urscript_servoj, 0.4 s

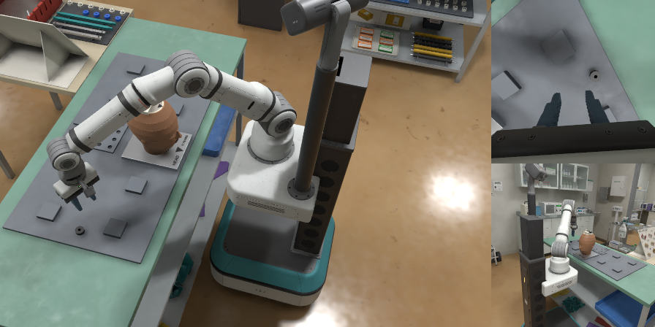R joints -44 40 76 0 65 -109, 519 436 118, 0 -1 -100, 45 89 -1, 38. Torso joints 415. Base. Camera -98 1051 1293, 14 -59 -79, -96 -26 3
servoj([-0.7613, 0.6954, 1.3252, -0.0029, 1.1291, -1.9109])
rq_move(166)
set_torso([0.415])
set_base([0.000, 0.000, 0.0000])

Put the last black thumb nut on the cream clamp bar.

servoj([-0.7850, 0.7976, 1.2151, -0.0032, 1.1298, -2.1963])
